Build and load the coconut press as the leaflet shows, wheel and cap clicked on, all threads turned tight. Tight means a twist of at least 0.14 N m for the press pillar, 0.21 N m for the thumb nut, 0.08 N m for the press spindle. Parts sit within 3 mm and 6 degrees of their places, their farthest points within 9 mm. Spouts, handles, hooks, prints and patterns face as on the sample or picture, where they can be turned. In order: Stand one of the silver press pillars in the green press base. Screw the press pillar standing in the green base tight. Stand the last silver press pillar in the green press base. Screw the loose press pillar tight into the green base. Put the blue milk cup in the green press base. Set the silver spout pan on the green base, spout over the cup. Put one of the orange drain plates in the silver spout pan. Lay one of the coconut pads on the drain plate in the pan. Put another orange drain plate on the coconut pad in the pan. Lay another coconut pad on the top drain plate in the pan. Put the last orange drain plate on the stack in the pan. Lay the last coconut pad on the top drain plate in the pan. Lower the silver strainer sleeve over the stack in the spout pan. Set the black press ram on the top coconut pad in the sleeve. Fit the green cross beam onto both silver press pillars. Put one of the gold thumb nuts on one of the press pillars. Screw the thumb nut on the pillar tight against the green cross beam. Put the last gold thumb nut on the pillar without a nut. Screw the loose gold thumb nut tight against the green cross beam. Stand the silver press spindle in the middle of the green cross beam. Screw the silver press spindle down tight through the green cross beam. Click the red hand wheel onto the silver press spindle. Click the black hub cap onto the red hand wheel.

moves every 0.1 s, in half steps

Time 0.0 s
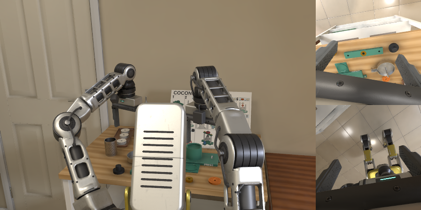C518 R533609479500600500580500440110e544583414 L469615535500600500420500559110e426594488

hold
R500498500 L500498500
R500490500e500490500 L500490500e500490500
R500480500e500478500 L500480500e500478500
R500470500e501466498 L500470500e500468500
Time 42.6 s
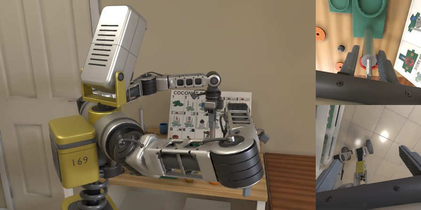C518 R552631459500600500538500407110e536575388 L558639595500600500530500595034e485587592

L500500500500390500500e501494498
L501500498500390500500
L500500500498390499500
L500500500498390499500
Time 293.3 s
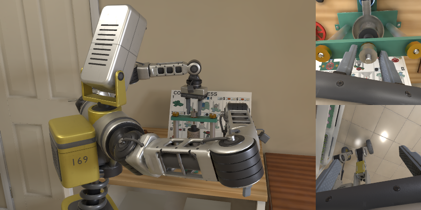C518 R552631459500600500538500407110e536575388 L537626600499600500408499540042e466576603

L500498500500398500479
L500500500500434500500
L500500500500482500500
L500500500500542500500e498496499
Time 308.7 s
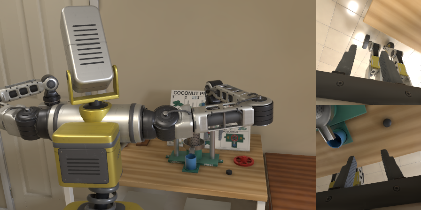C518 R557641564499600500594501466047e579588496 L388631570501600500600499501044e327586532

R615534522501518498500
R611538525501518498500
R603544539501518498500
R591552556501520498500
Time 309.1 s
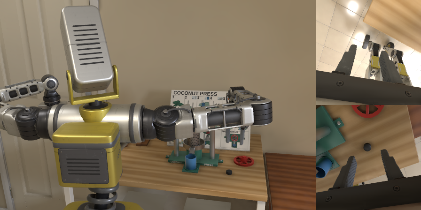C518 R580650571499600500588501453047e578588498 L388631570500600500600500501044e327586532

R576558571501520498500e486494586
R559564580501518498500e477508601
R542566578501516498500
R531562564501512498500
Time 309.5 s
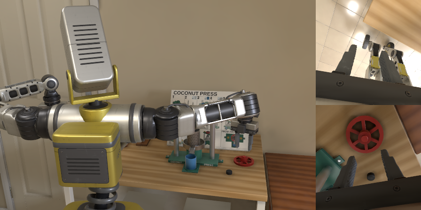C518 R592664587500600499581500442047e574589518 L388631571500600500600500501044e327586532

R515552540503506499500
R504540517
R498520505
R497506503
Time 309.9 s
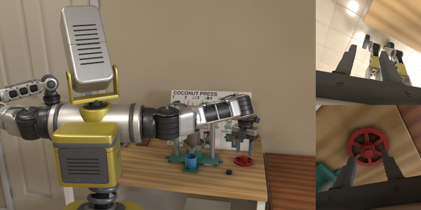C518 R594671590500600500580500440047e570593525 L388631570500600500600500501044e327586533

hold
hold
R502518501
R503534499
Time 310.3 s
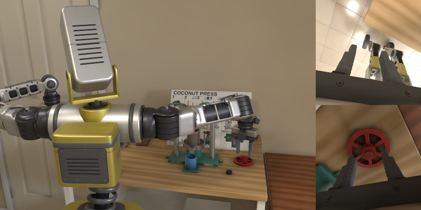C518 R594674590500600500580500440047e570594526 L388631570500600500600500501044e327586533

R500540500
R499534502
R500520500
hold
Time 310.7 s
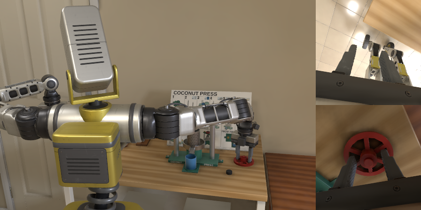C518 R594680590500600500580500440047e569598528 L388631571500600500600500501044e327586533

R500500500
R500500500499500502473
R500502500
R500502500500500500500
hold
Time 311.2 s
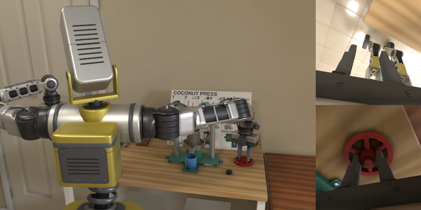C518 R594680590500600500580500440029e569598528 L388631570500600500600500501044e327586533

hold
hold
R500486500
R500464500
R500434500
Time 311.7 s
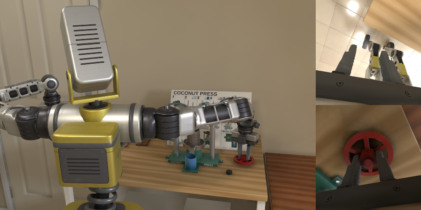C518 R594676590500600500580500440029e569596527 L388631571500600500600500501044e327586533

R500412500
R500396500
R500388500e505454485
R500384500
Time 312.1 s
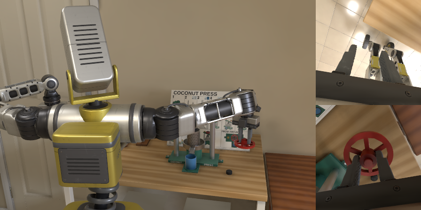C518 R594654590500600500580500440029e572587522 L388631570500600500600500501044e327586533

R497382501
R490384502
R476388505
R452400510
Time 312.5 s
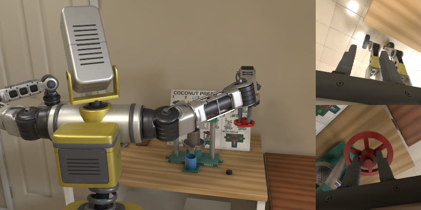C518 R591629590500600500580500440029e571579521 L388631571500600500600500501044e327586533

R431414513
R409438517500502500500e488466508
R395458519
R388474521
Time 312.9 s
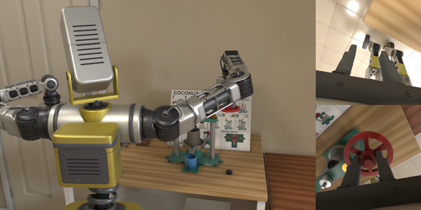C518 R573614594500600500580500440029e568572522 L388631570500600500600500501044e327587533

R387480523499502502500
R385482524
R387486523e471476531
R402494518
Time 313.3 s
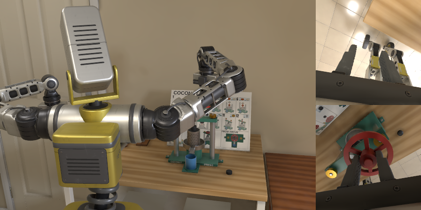C518 R548610598500600500579500439029e563568529 L388631571500600500600500501044e327586533

R422504514
R455520508
R486528502
R502520501
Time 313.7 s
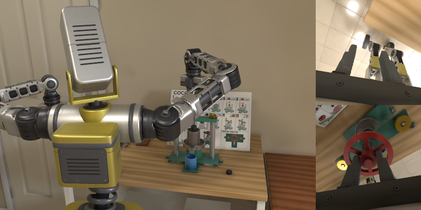C518 R537614600500600500579500439029e560567532 L388631571500600500600500501044e327586533

hold
R500500500500502500500
hold
hold
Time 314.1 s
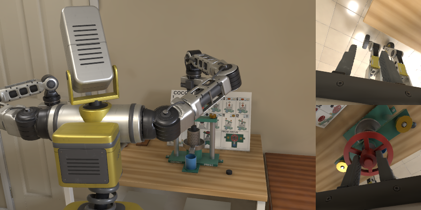C518 R537615600499600500579500438029e560568532 L388631571500600500600500501044e327586533

R503506499
R504512500500498500500
R504518500
R500520500
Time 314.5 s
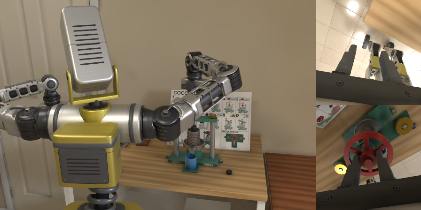C518 R538617600499600500579500439029e561569532 L388631570500600500600500501044e327586533

R500518500
R502520501501500498500
R502512501
hold
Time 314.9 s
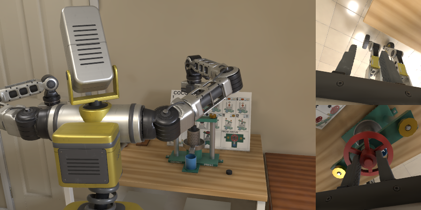C518 R537620600500600501579500439029e562570532 L388631570500600500600500501044e327586533

hold
R500510500
R500516500
R502522501
R502528501
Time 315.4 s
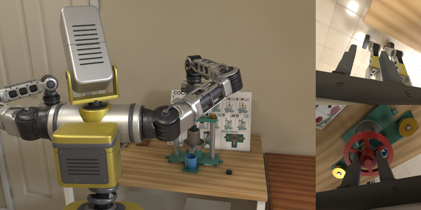C518 R537620600500600501579500439029e562570532 L388631570501600500600499501044e327586533

hold
hold
hold
R503534499
R503540499
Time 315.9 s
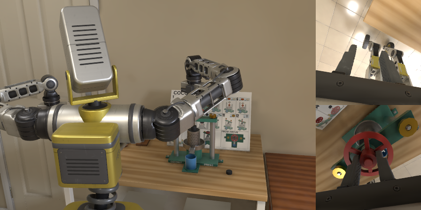C518 R537620600500600502579501439029e562570532 L388631570501600500600499501044e327586533

R503544499
R503546499
R503546499
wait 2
R503532499
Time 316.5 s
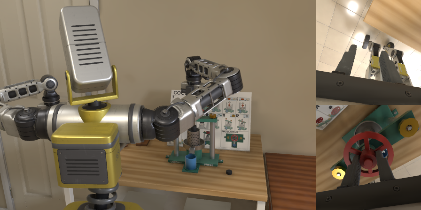C518 R537621600501600502579501439029e562571532 L388631570501600500600499501044e327586533

R503520499
R503508499
R503498499e497492501
R503496499
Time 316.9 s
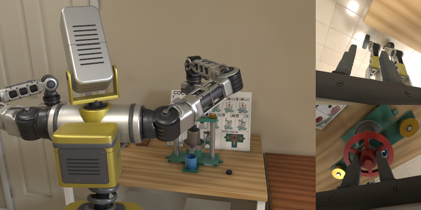C518 R537621600500600501580501439029e562570532 L388631571500600500600500501044e327587532

hold
hold
R501496498497502501513
hold
hold
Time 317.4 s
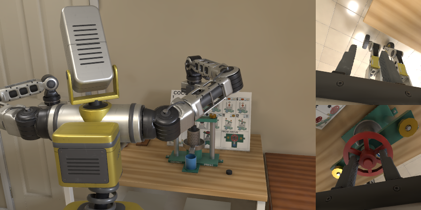C518 R538621600500600501579501439042e562570532 L388631571500600500600500501044e327586533

R500498500500500500500
R499490502
R500474500
R505460493500506500500
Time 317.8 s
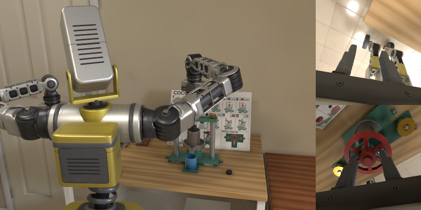C518 R538618600500600501579501439042e561569532 L388631571500600500600500501044e327586533

R517452481500516500500
R537470461500530500500
R557504440500548500500
R572530427500560500500
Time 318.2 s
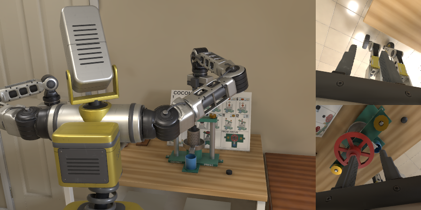C518 R545612592500600501563501422042e567569524 L388631571501600500600499501044e327586533

R574536421499564502500
R574540421497564501500e539538417
R571546422498564499500
R566560431498558499500
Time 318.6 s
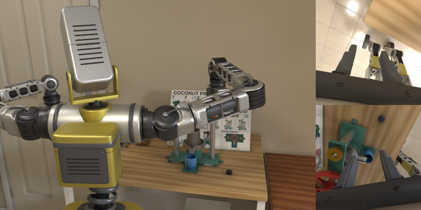C518 R561621575500600501519501402042e576578505 L388631570501600500600499501044e327586532

R557580440498550499500
R542600455498538499500
R525612472500522500500
R513616486500510500500
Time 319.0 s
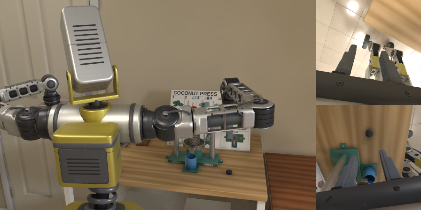C518 R571642565500600500490500400042e579590493 L388631570501600500600499501044e327586532

R504618495500504500500
R502614501
R502604501
R500582500
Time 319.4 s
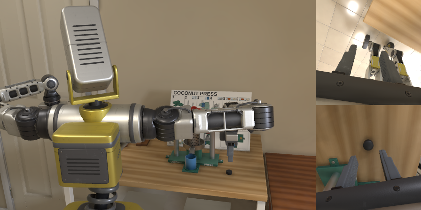C518 R572667564500600500489500401042e579592495 L388631571500600500600500501044e327586533

R500556500e499510513 Le499500502
R500532500
hold
R499500502
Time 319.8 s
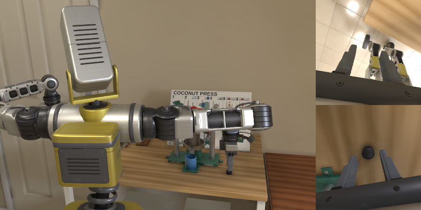C518 R572675564500600500489500401042e579593498 L388631571500600500600500501044e327586533

hold
hold
R498514499
R498526499
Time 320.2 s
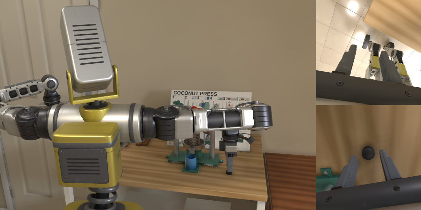C518 R572677564500600500489500401042e579593498 L388631570500600500600500501044e327586533

R500530500
R500526500
R500516500
hold
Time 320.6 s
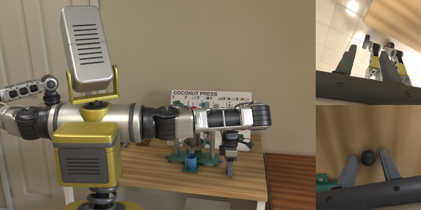C518 R572681564500600500489500401042e578594500 L388631571500600500600500501044e327586533

hold
R500500500500500500474
hold
hold
